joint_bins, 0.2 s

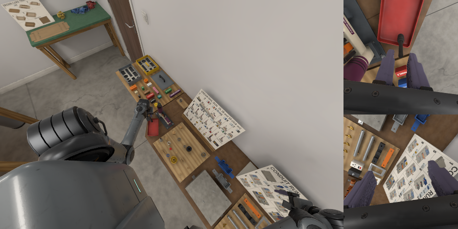R joints 19 10 9 93 16 -114 21, 511 -392 389, 0 0 -100, 74 67 0, 94. L joints -6 -6 46 88 0 -79 12, 268 480 138, 0 0 -100, -85 53 0, 25. Torso joints 746. Base. Camera 195 48 1054, 24 33 -91, 81 -59 0

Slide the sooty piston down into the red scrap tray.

128 128 128 128 128 128 128 255 130 130 128 119 128 134 128 68 128 128 128 128
